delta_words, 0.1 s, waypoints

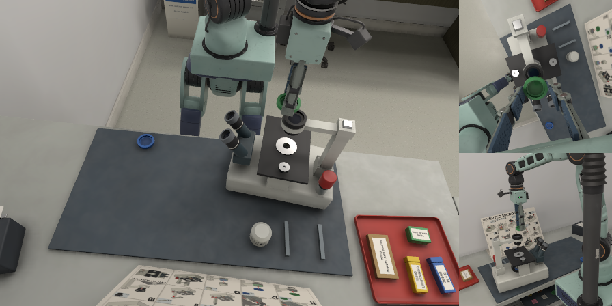R 152 439 444, 2 100 -1, -22 0 -98, 51. Base. Camera 767, 4 83 56, 100 -5 0

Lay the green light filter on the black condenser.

R right 21 down 8 near 5 ccw 1 close 5 B500500500
